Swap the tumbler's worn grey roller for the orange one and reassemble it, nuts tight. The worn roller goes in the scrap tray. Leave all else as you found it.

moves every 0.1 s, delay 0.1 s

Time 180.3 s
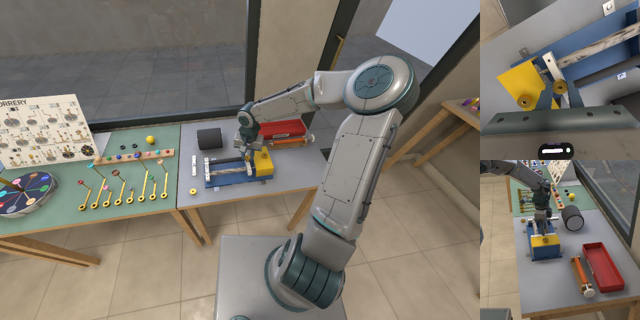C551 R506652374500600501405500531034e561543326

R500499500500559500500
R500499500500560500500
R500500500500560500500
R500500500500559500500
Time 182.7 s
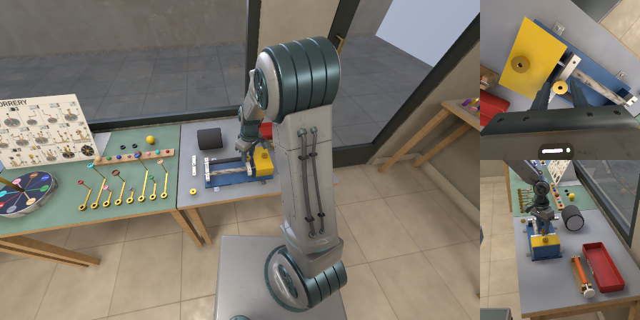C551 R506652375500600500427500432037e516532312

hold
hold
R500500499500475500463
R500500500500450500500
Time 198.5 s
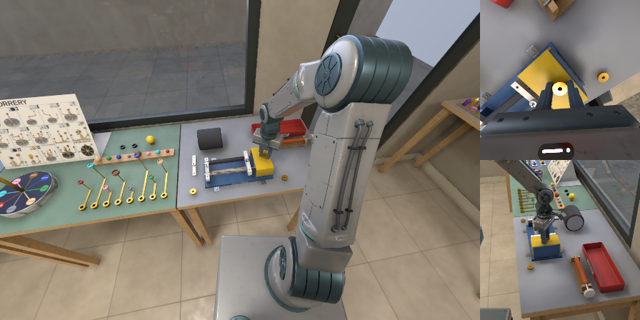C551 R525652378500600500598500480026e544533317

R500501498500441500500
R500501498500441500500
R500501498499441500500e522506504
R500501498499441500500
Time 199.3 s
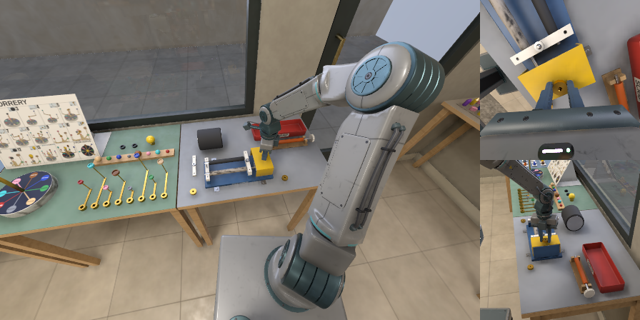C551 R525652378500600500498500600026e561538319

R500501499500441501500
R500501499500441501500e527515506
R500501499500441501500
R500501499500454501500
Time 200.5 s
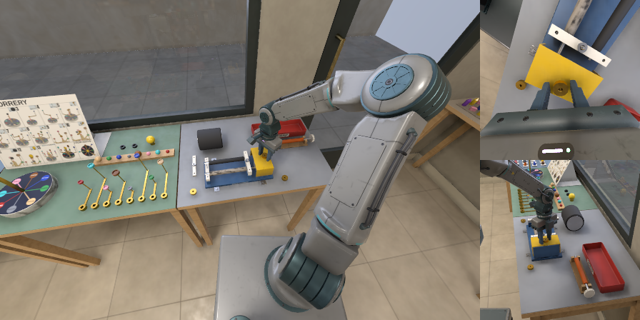C551 R525653378500600500450500587037e564539320

R500500500500559500500e480491496
R500499500500559499500
R500500500500559499500
R499500501500559500500
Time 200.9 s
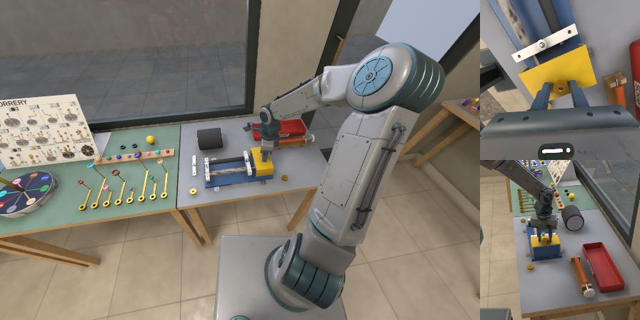C551 R525652378500600500537500593037e554535319

R500500500500559500500
R501499500500559500500
R500500499499559500500e485496498
R500500500499559500500
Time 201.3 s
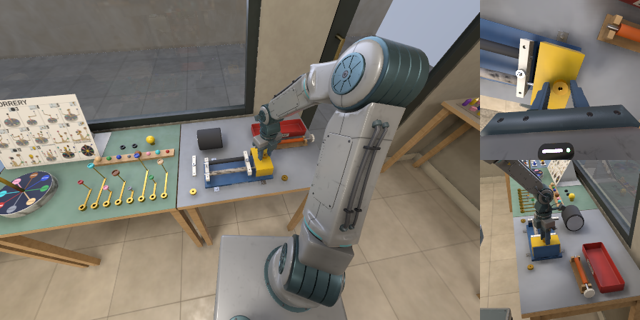C551 R525652378500600500595500530037e546533317

R501500500500559499500
R500500500500559499500
R499500500500559500500
R500500500500560500500
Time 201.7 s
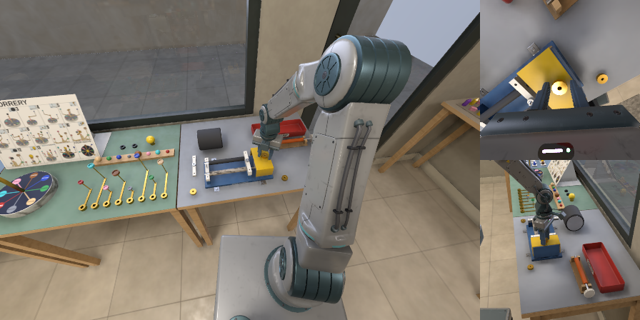C551 R525653378500600500583500444037e539532317

R500500500500559500500
R500500500500559500500e488500498
R500500500500559500500
R501499500499559500500
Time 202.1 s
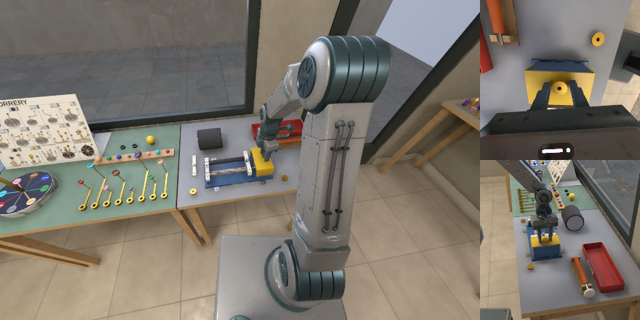C551 R525652378499600500508500400037e532532316

R500499500499559500500
R500500500500559499500
R500500499500555499500
R500500499500534500500
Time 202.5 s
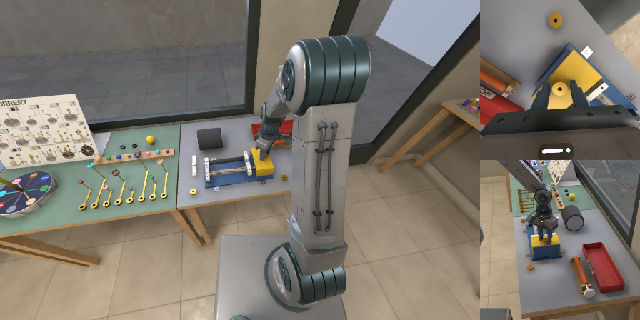C551 R525652378500600500428500431037e525532315

R500501500500512500500
hold
R500500500
R500499500500495500463
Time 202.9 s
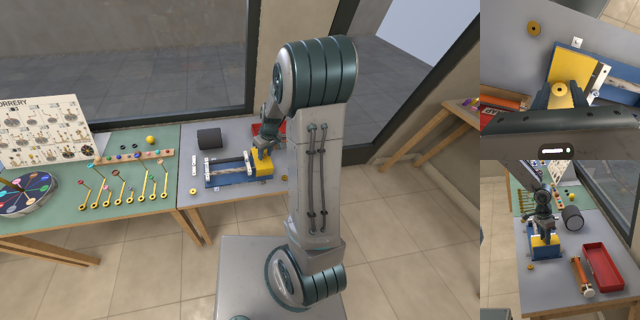C551 R525652377500600500415500447037e524532315

R501499500500475500500
R500500500500453500500
R500500499500443500500
R500500499500441500500e519499502
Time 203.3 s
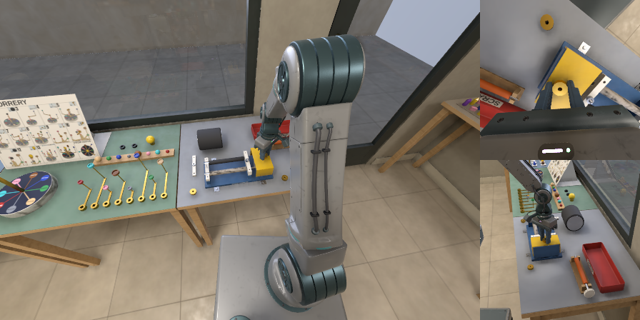C551 R525652378500600500448500414027e528532315

R499500499500440500500
R499500499500440501500
R499500499499440501500
R499500499499440500500
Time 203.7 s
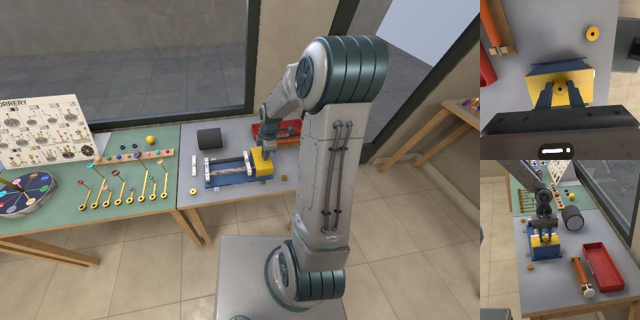C551 R525652378500600500535500406027e536532316

R499500499500441500500
R500500499500441500500
R500500498499441501500
R500500498499441501500
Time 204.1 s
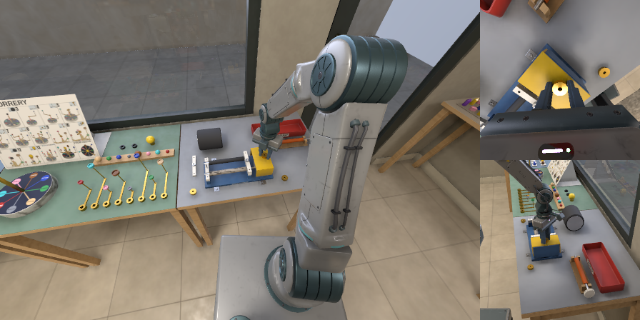C551 R525652378500600501595500469027e542532317

R500500498500440500500e521504503
R500500499500440500500
R500500499499441500500
R499500499500441500500
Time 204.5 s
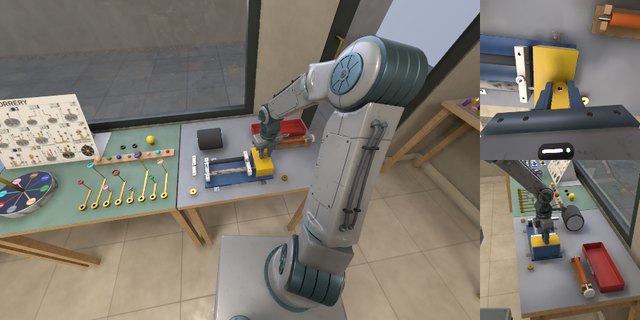C551 R525652378500600500584499555026e551534318

R499500499500441501500
R499500499499441501500
R499500499499440501500
R499500499499440501500
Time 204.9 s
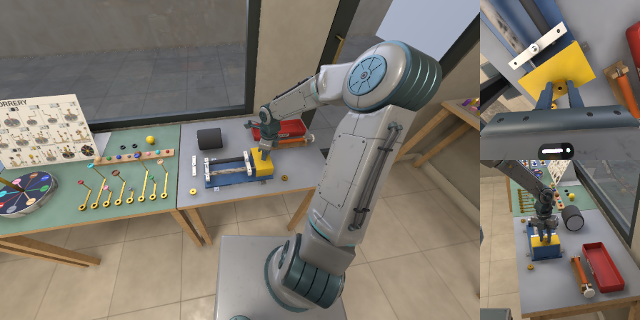C551 R525652378500600500510499600026e559537319

R499500499499441500500e526513505
R499500499499441500500
R499500499499441501500
R499500499499445501500
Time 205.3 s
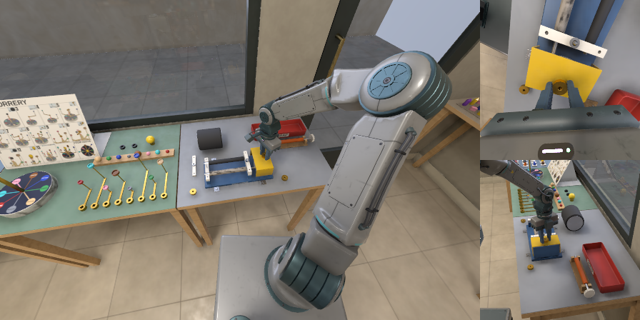C551 R525652378500600500428500570026e570542321

R499500499500465501500
hold
hold
hold
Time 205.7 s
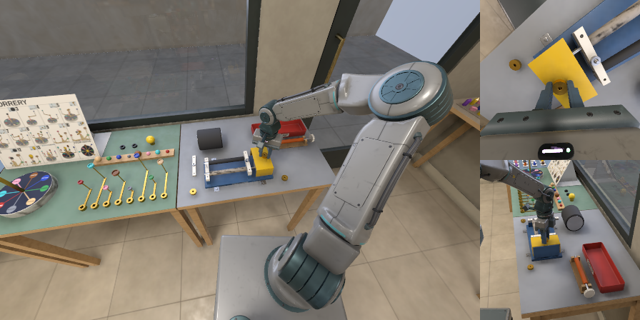C551 R525652378500600500406500534026e573545322

R500500499499525500511
R500500499499550500500
R499500499500560500500
R500500500501560500500
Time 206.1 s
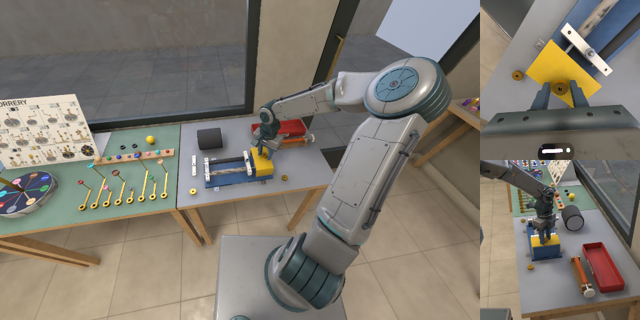C551 R525652378500600500432501573037e566540321

R500500500500559500500
R500500500500559500500e481491497
R500499500500559500500
R500500499500559500500
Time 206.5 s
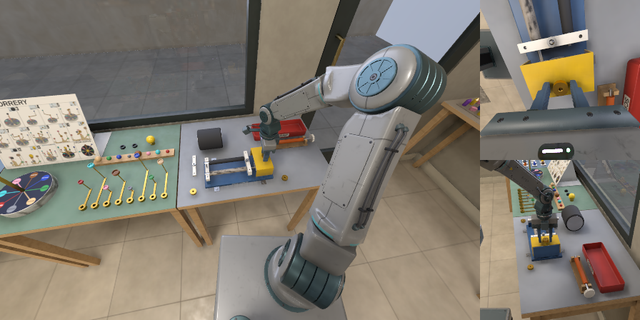C551 R525652378500600500515500599037e557536319

R500500500500559499500
R500500500499559499500
R500499501500559500500
R500499500500559500500
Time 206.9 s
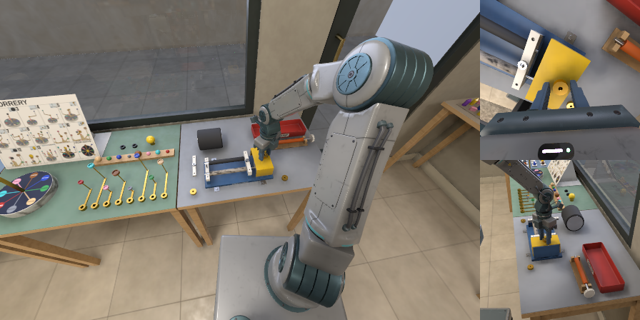C551 R525652378500600500587500550037e548533318

R500500499500559500500
R500500500500559500500e486498498
R500500500500559500500
R501500500500559500500
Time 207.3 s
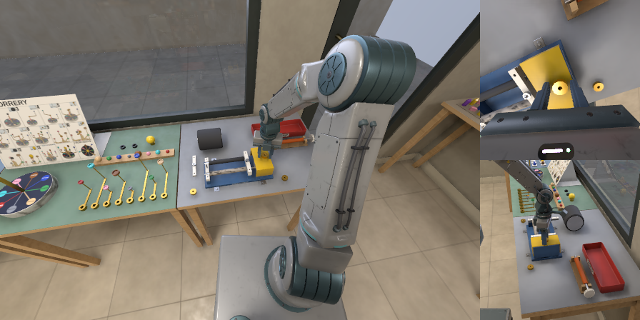C551 R525652378500600500593500464037e541532316

R500500500500559499500
R500500500499559499500
R500500500500559500500
R500500500500559500500
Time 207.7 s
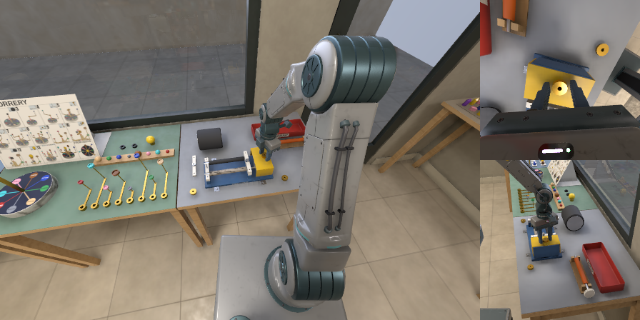C551 R525652378500600500530500405037e533532316

R500500499500559500500
R500500500500559500500e487500498
R500500500500559499500
R501500500500555499500
